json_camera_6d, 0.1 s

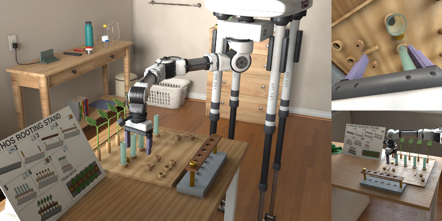R -111 151 1589, -3 94 35, -82 -22 53, 95. Base. Camera 775, 2 -94 -35
{"arm": {"position": [-0.111, 0.151, 1.589], "rotation": [-0.570, 0.270, -0.776, -0.821, -0.217, 0.528], "gripper": 0.095}, "base": [0.000, 0.000, 0.000]}

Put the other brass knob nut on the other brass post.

{"arm": {"position": [-0.110, 0.151, 1.589], "rotation": [-0.572, 0.270, -0.775, -0.820, -0.217, 0.530], "gripper": 0.095}, "base": [0.000, 0.000, 0.000]}
